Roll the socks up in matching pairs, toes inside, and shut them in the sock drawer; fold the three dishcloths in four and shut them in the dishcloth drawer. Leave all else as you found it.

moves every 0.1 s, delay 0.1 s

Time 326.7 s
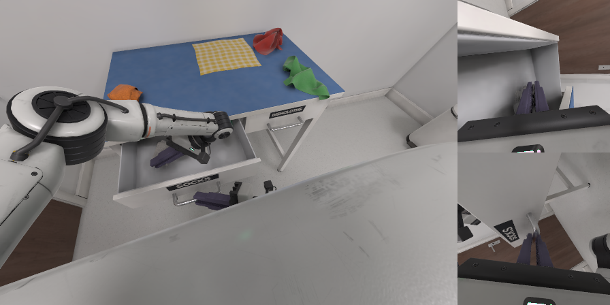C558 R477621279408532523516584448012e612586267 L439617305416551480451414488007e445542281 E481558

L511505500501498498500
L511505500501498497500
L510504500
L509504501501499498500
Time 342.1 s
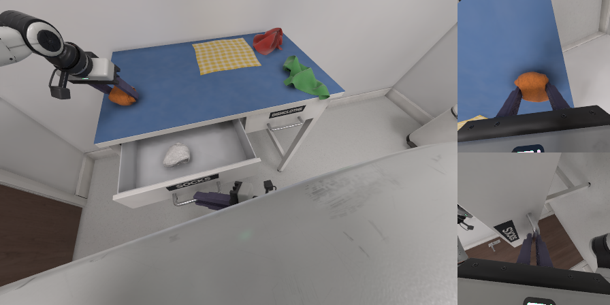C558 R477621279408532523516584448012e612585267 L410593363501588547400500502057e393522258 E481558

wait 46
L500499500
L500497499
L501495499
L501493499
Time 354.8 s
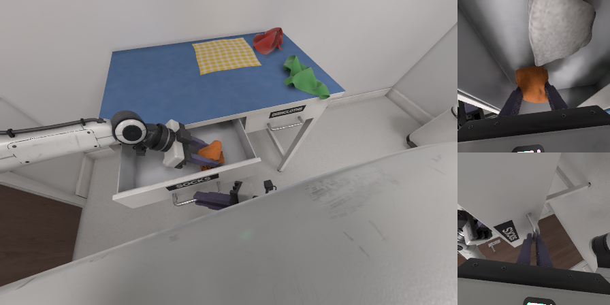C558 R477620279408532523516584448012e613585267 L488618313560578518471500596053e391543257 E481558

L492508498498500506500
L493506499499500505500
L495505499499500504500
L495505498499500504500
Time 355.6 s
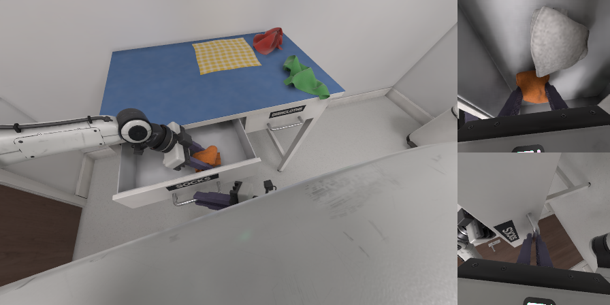C558 R476620279408532523516584448012e612585267 L483623312550586515472500596053e393540260 E481558

hold
L500500500500500500517
hold
hold
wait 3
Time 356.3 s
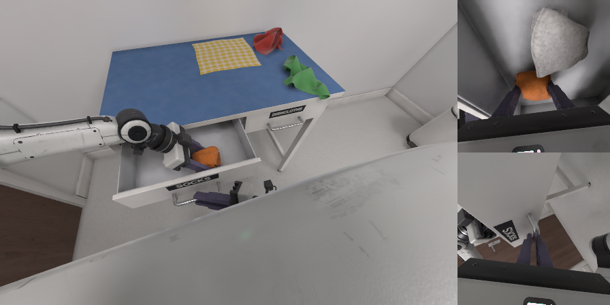C558 R477620279408532523516584448012e612585267 L483623312550586515472500596070e393540260 E481558

L500500500500500500508
hold
hold
hold
L500499500500500500508
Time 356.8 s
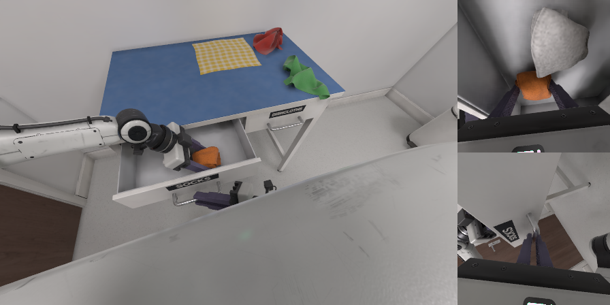C558 R477620279408532523516584448012e612585267 L483623312550586515472500596078e393540260 E481558

hold
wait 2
L500499500
hold
L500497500
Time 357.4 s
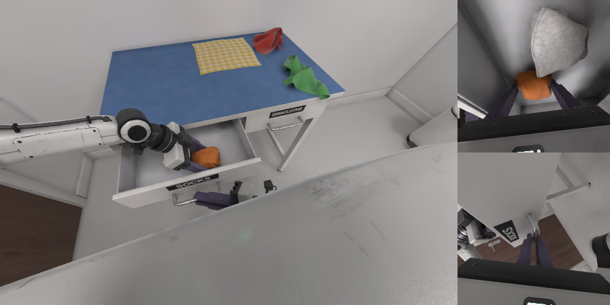C558 R477620279408532523516584448012e612585267 L483622312550586515472500596086e393540259 E481558

L499494500
L497489500
L496484499
L495481498e495486496
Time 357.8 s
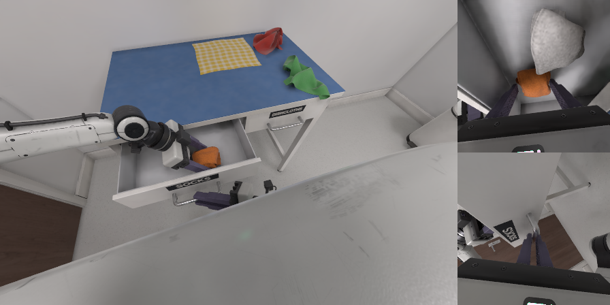C558 R477620279408532523516584448012e613585267 L483619312550586515471500596086e392539259 E481558

L493478498
L492477498
L492477497
L491477497499499501500
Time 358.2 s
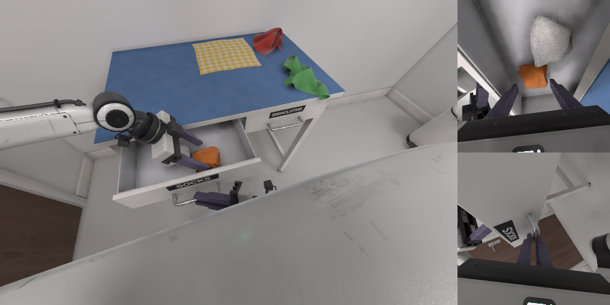C558 R477621279408532523516584448012e613585267 L480610311550586515471500596086e389533256 E481558

L489476498499498501500
L485475498499496501500
L482474497499494501500
L480472497499491502500e490479483
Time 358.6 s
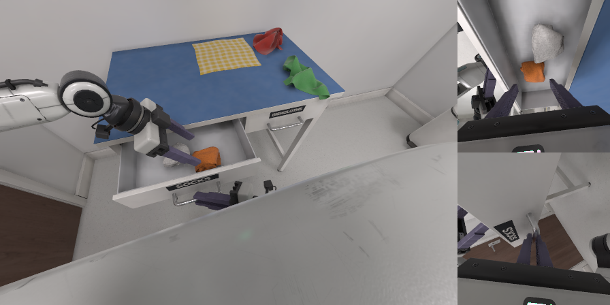C558 R476621279408532523516584448012e612585267 L475601310548586516469500595086e386528251 E481558

L478471497499490503500
L477471497498489503500
L477472497498488502500
L478474498498489503500
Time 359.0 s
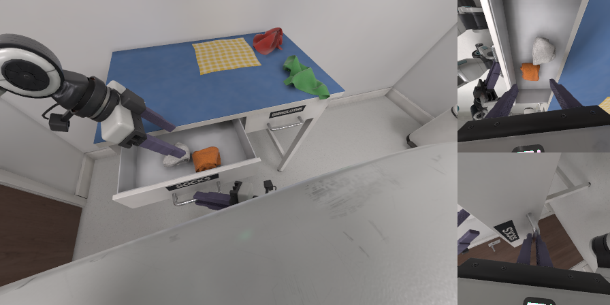C558 R476621279408532523516584448012e612585267 L466588309543588521456500590086e381519243 E481558

L480477498498490503500
L483480498499492502500
L487484498499494502500
L491490499499496501500
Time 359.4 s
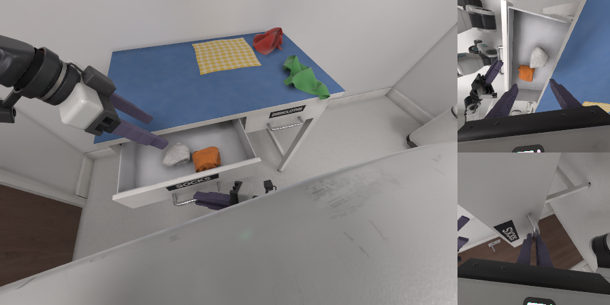C558 R477621279408531523516584448012e613585267 L456575307535590526440500580086e379514237 E481558

hold
L499500500500499500500
hold
hold
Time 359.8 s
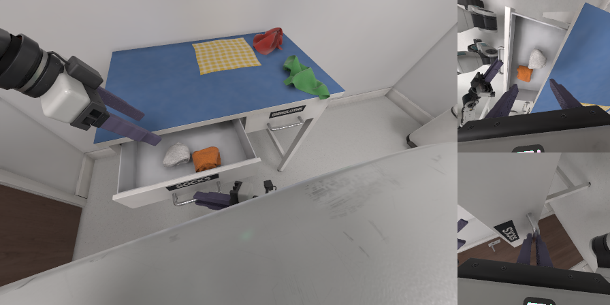C558 R477620279408532523516584448012e613585267 L453573307533590527437500578086e379513235 E481558

R498500504500501500500
R497500507500502499500
R497501511 L500500501
R496501512501503498500 Le501496500
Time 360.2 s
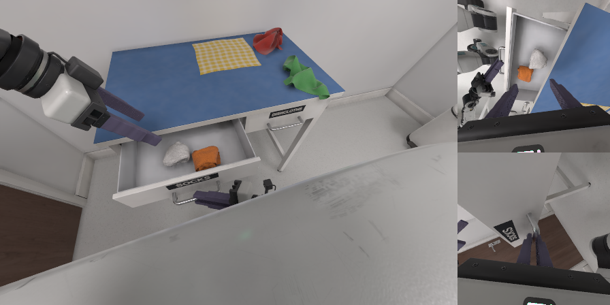C558 R476621280408532523516584447012e612585268 L453573307533591527437500578086e378513235 E481558

R496501514501504498500
R496501514501504498500
R496501515501505497500
R495501516501505497500
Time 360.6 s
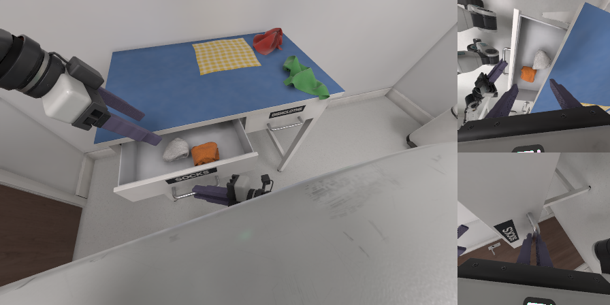C558 R475621285409533525516584447012e610585272 L453573307533590527437500578086e379512235 E481558

R495501517501505498500
R495501517502505498500
R495501517501505498500
R495500518501504498500
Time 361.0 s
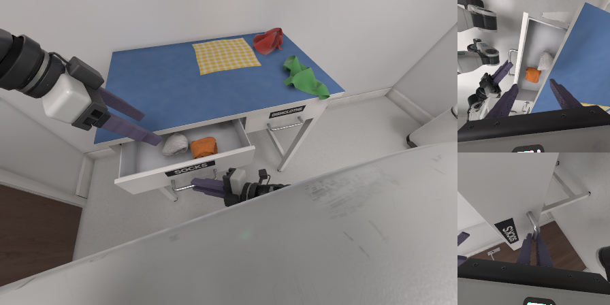C558 R473621291411535529516584448012e607586275 L453573307533591527437500578086e379512235 E481558

R495500518501504498500
R495500517501504498500
R495500517
R495500517501503499500
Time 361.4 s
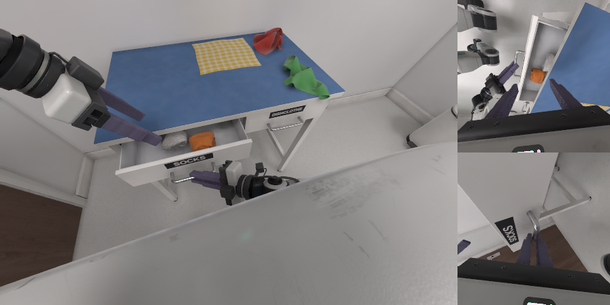C558 R471621297412537531516583447012e604586279 L453573307533591527437500578086e379512235 E481558

R495500516
R495500516
R495500517
R495500518
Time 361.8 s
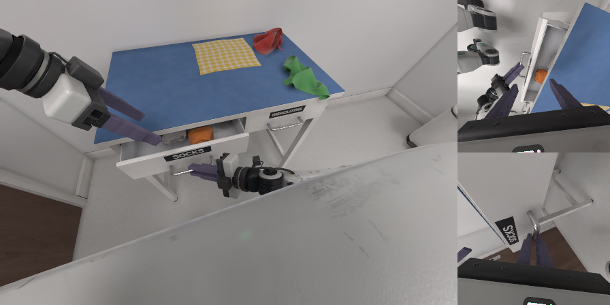C558 R469621304413537532516584447012e602585283 L453573307533591527437500578086e379512235 E481558

R495500518
R495500518
R495500517
R495500516
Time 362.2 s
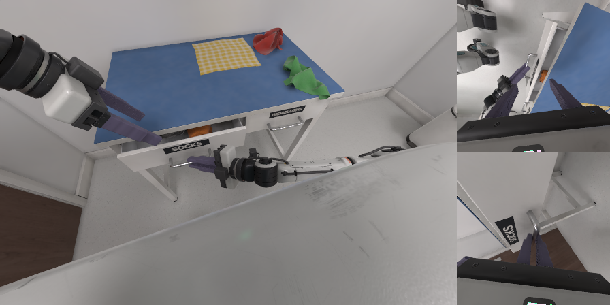C558 R467621312413537532516584447012e600584287 L453573307533591527437500578086e379512235 E481558

R496500515
R496500514
R496500513
R497500511
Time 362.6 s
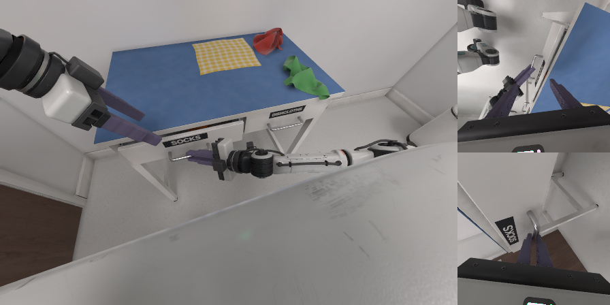C558 R465621317413537532516584447012e598582290 L453573307533591527437500578086e379512235 E481558

R497500509
R498500508
R498500506
R498500506
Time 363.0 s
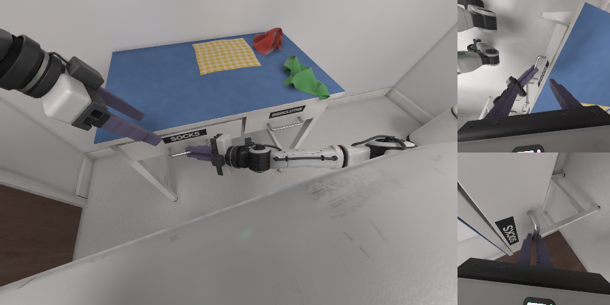C558 R464621322413537532516584448012e596581292 L453573307533591527437500578086e379512235 E481558

R498501505
R499501505
R499501503
hold
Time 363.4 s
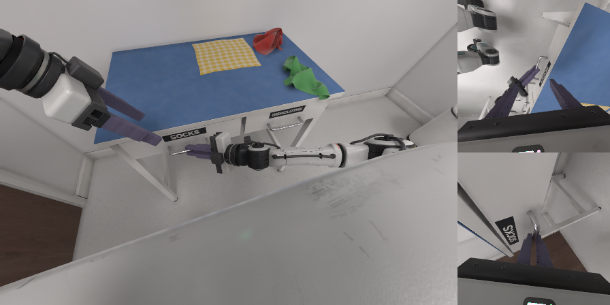C558 R463621323413537533516584448012e595581293 L453573307533590527437500578086e379512235 E481558

hold
R499501502
R499501503
R499501503
R499501504
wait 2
R499501504500502499508
hold
R499501503501502499510
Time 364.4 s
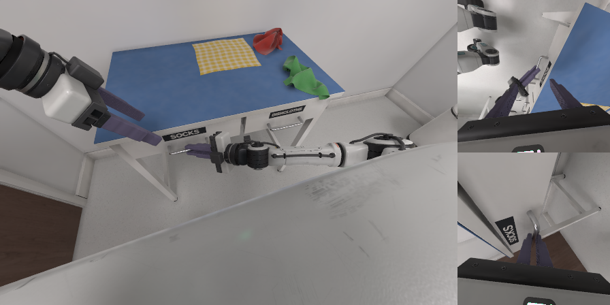C558 R463621324413537533516584447012e595581293 L453573307533590527437500578086e379512235 E481558

R499500503501502499508
R500500498500500500508
R501500497
R503500496
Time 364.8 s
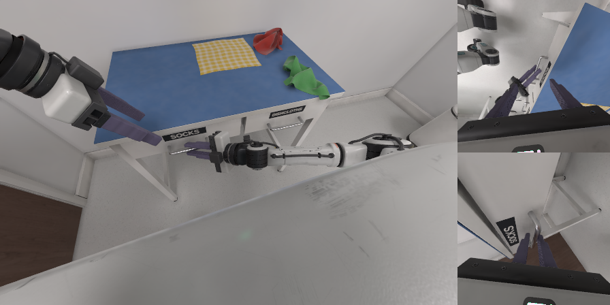C558 R463621324414537534516584448020e595581293 L453573307533590527437500578086e379512235 E481558

R507499495
R512497494 L500500500500500500497
R516495494 L499500500
R517493494 L498499500500498500500
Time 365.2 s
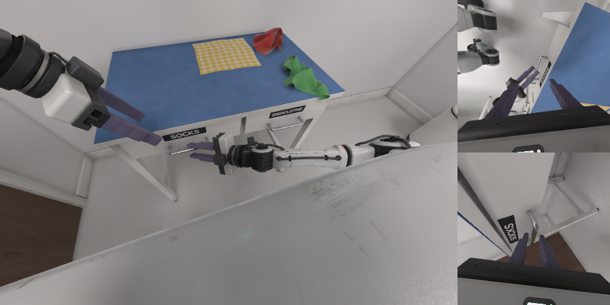C558 R467620322414537534516584448030e598581292 L453573307533590527437500578084e379512235 E481558

R516491494 L497499500500497500500
R512489496 L495499500500496500496
R508486498499501500500 L493498501500495500500
R505481499498502500500 L492498501500494500500
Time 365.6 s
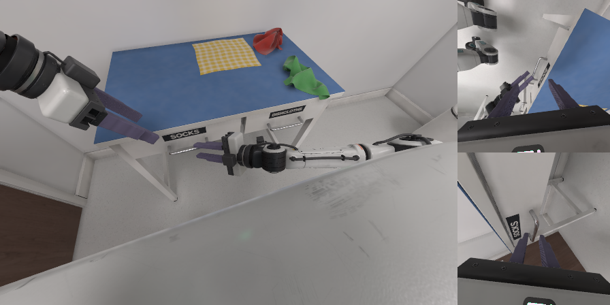C558 R474615320414538534516584448030e605577290 L452572307532590528433500574079e378512234 E481558

R503476499498502501500 L492498500499493500500
R503472499498503501500 L491497500499493499495
R503469499497504500500 L490497501500492499500
R502469499496505500500e501485511 L489497501500491500500
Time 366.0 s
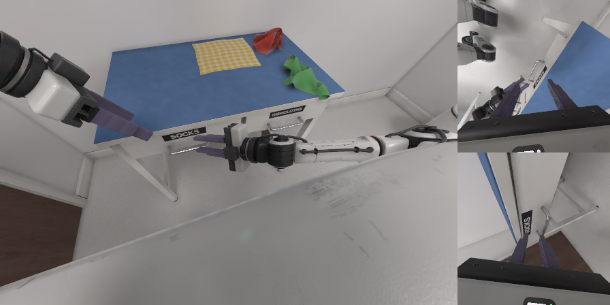C558 R475604319415538537513582444030e607572291 L448571307529590531425501567074e377512231 E481558

R503470500496505501500e499487509 L489496501500490500500
R503472500496505501500 L488496502500490499496
R503474501495505501500 L487496501500490499500
R503478502495506501500 L486496501500489500500
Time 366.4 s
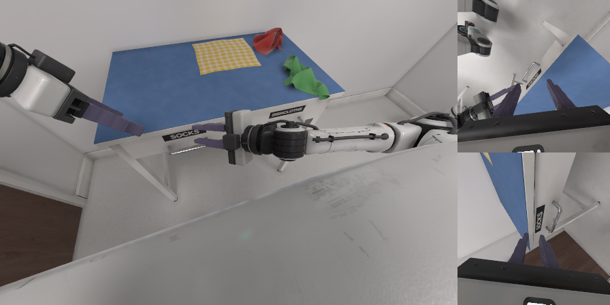C558 R477591319418540541507578438030e607566295 L442570308525590535416502554070e376511228 E481558

R505483502495507501500 L486496501499488500500
R505485503495507501500 L486496501499488499495
R506485505494508501500 L486495502500488499500
R507485507492509501500 L485495501500488500500e500494493
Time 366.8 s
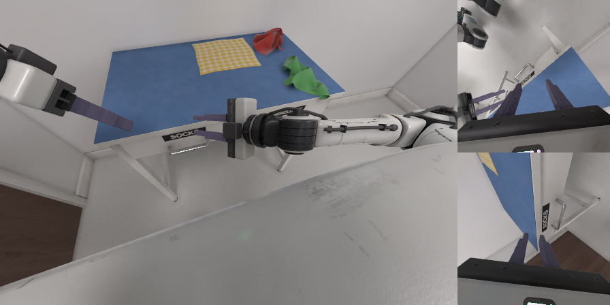C558 R479583320422543546499573431030e606564298 L436568308519590539408504538065e375511225 E481558

R507486509491510501500 L485496501500488500500
R507487511491511501500 L486496501500488499496
R508488511491511501500 L485496501499488499500
R510488510491512501500 L485495502499488500500
